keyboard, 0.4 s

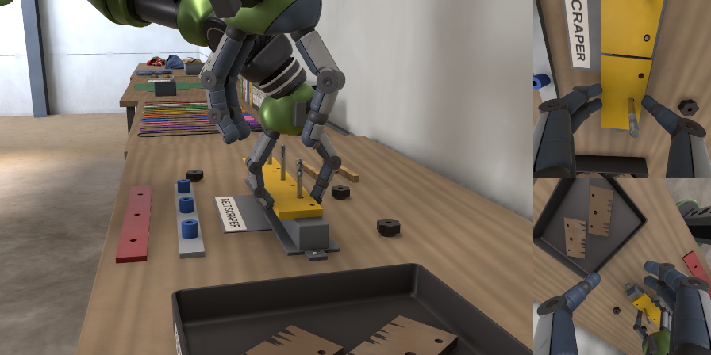R 4 89 529, 0 100 0, -90 0 44, 60, tips 0 -39 146, 12 38 146, -12 38 147. L 33 221 756, -2 100 0, 98 2 18, 52, tips 0 35 145, 12 -34 146, -12 -34 146. Base. Camera 280, 0 25 97, 100 1 0

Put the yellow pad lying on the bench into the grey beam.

R> a26 f12 w53 q8 x10 thumb 0 5 0 index 0 -4 0 middle 0 -4 0 L> f1 s1 z6 thumb 0 22 4 index 0 -20 4 middle 0 -20 4
